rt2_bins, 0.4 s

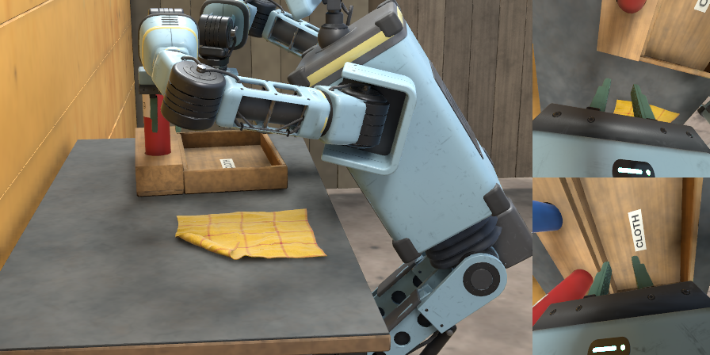R 427 -72 129, 10 -8 -99, -97 -25 -8, 37. L 477 139 164, 6 -5 -100, -96 -28 -4, 37. Base. Camera 26 1894 572, 13 -95 -28, -99 -13 -1

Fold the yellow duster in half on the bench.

0 116 158 106 137 135 73 169 128 158 95 134 131 71 170 128 128 128
